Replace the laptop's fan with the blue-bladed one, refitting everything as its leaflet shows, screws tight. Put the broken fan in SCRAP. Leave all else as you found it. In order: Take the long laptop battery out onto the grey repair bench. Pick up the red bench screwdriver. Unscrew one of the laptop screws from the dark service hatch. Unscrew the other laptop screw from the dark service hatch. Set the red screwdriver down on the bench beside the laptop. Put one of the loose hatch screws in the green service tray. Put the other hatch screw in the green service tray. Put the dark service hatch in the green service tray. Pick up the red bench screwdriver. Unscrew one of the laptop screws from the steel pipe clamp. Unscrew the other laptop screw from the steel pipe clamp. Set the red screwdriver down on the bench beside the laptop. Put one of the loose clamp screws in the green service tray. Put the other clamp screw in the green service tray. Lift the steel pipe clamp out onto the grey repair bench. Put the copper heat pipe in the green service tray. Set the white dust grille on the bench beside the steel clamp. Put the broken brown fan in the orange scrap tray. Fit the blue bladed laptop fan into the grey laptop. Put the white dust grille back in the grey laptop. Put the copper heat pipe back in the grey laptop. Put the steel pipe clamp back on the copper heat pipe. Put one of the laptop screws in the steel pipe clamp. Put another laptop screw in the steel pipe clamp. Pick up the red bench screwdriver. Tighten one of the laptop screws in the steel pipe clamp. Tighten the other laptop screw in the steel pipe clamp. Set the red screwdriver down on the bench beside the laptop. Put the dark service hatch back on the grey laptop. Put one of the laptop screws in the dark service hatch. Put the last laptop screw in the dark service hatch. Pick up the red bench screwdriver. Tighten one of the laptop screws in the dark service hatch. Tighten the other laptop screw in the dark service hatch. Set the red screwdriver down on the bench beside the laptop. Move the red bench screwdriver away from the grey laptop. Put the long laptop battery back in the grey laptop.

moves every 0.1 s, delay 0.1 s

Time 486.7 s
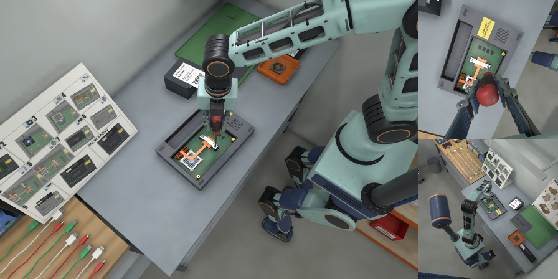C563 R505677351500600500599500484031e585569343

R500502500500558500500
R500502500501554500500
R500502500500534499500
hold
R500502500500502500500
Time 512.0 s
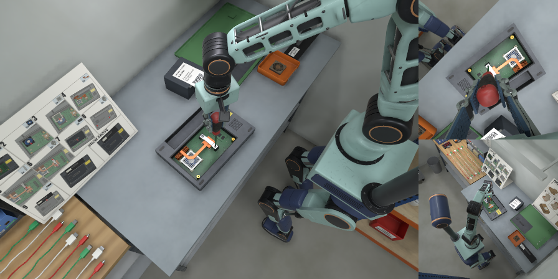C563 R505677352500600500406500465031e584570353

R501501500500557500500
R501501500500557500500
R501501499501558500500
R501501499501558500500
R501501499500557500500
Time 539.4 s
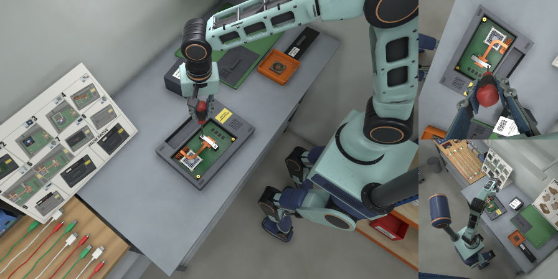C563 R494677362500600500400500501031e575574355

R501501499500559500500
R501501499500558501500
R500501499501557501500
R500501499500558500500
R499501499500558500500
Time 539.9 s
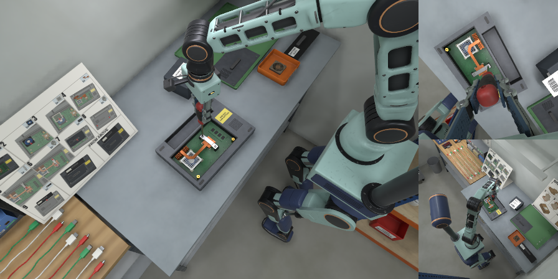C563 R495677361500600500455500589031e575573349

R500501499500558501500
R500501499501557501500
R499501499500557500500
R498501500500557500500
R499501500501557500500
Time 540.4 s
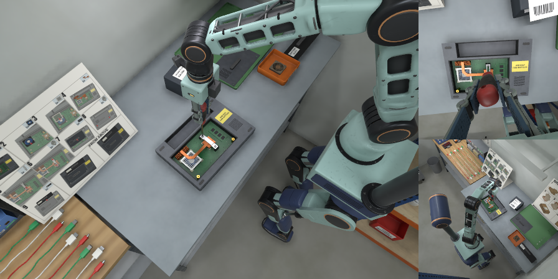C563 R495677361500600500558500581031e574574344

R499501499501557501500
R499501500501557501500e498501487
R499501501500558500500
R499501500501557500500
R499501500501557500500
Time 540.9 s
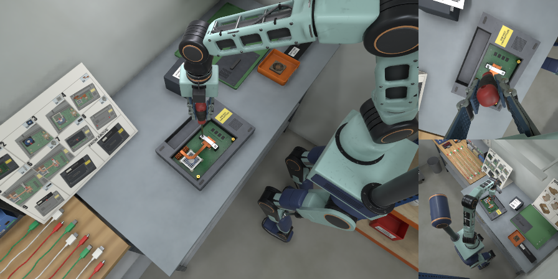C563 R494677361500600499599500487031e573575339

R500501501501557500500
R500501501500554500500
R500501500501534500500
hold
hold
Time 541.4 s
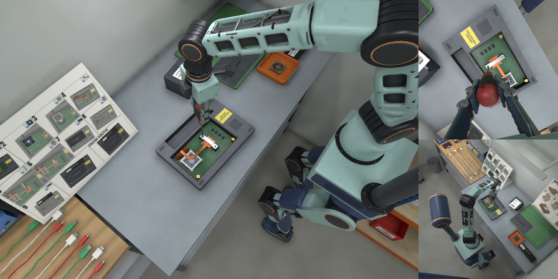C563 R494677361499600500549500413031e572575334

hold
R500498501500500500500
R499495500500496500500
R500494500500476500500
R500497499500454499500
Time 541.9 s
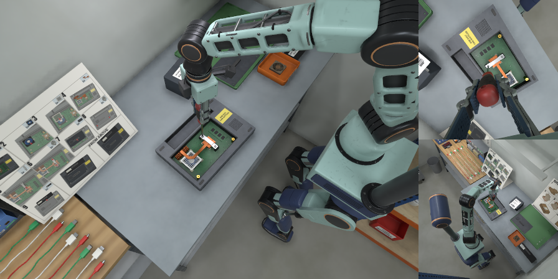C563 R494676361500600500549500413031e572575334

R501499499500445499500
R501500499499443500500
R502500500499444500500
R501500501500443500500
R501499500500442500500
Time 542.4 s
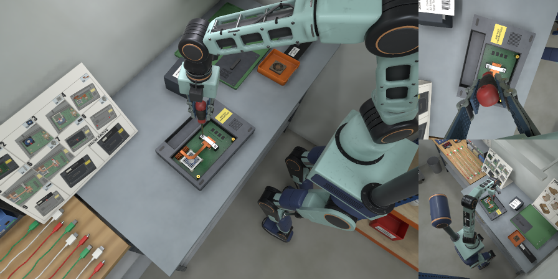C563 R494676360500600500600500492031e574574339

R501499500499442500500
R501499501499443499500
R501500501500443499500e501500505
R501500501500442500500
R500500501500443500500
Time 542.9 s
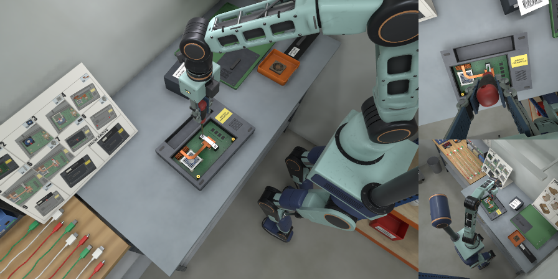C563 R495675361500600500553500585031e575573344

R500500502500443500500
R500500501499442500500
R500500501500442500500
R499500501500443500500
R499500501500443499500
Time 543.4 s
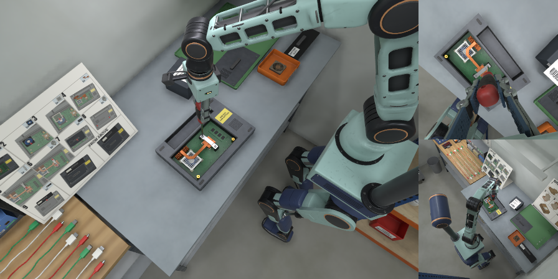C563 R495676361499600500450500587031e576573349

R499499501500443499500
R499499501500443500500
R499500500499442500500
R499500500499443500500
R498500500500447500500
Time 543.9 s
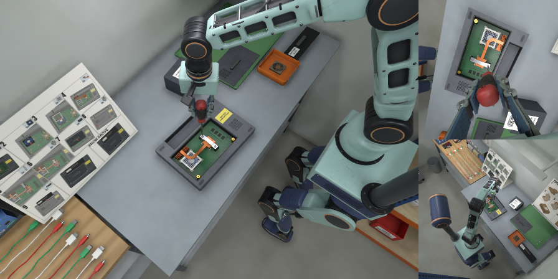C563 R494675362500600500400500497031e576574354

R499500499500467500500
R500500500500488500500
hold
hold
R500503499500501500500
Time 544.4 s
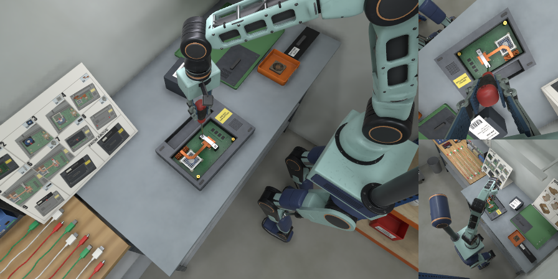C563 R494676362500600500415500448031e576574357

R501506499500505500500
R501505500500524500500
R501502500500545501500e499498489
R501501500500555500500
R501501499501556500500
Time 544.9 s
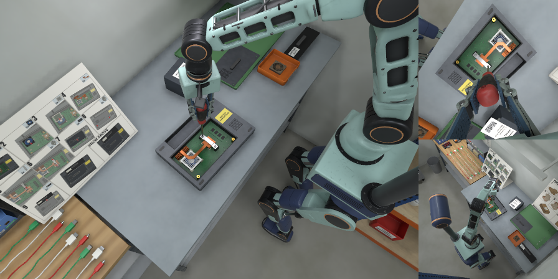C563 R494677362500600500402500481031e575574355

R501501499501557500500
R501501499500558500500
R500501500500557500500
R500501499500558500500
R500501499500557500500
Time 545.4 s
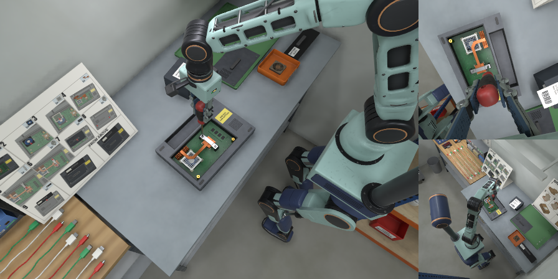C563 R495677361500600500437500577031e575574349

R500501499501557501500
R500501499501558500500
R500501499500558500500
R500501499500557501500
R500501499501554500500
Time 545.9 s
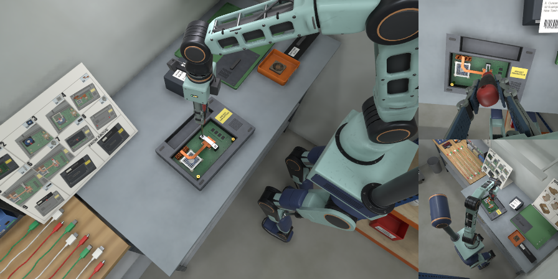C563 R495677361500600500539500592031e574574345

R499501499500542500500e497502490
R499501500500528500500
R500501500500521500500
R500500500500500500500
hold
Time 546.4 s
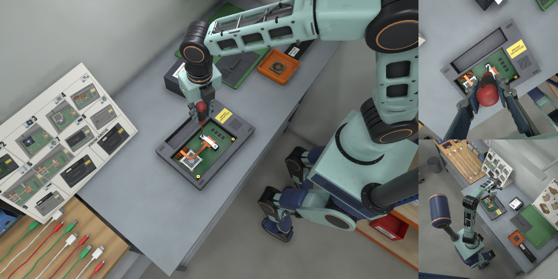C563 R494677360500600500589500546031e574574341

hold
hold
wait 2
R500499500
R500497500
R500495500
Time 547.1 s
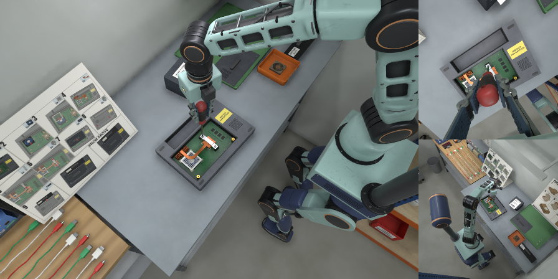C563 R494677361500600500585500552031e574574341

R500495500
hold
R499499500
hold
hold
hold
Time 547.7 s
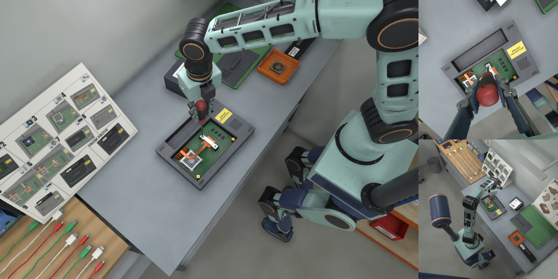C563 R494675360500600500585500552031e574574341

R500499500
R500498500500499500500
R500493500500492500500
R500489500500483500500
R500491498501470499500
R500496496502459497500
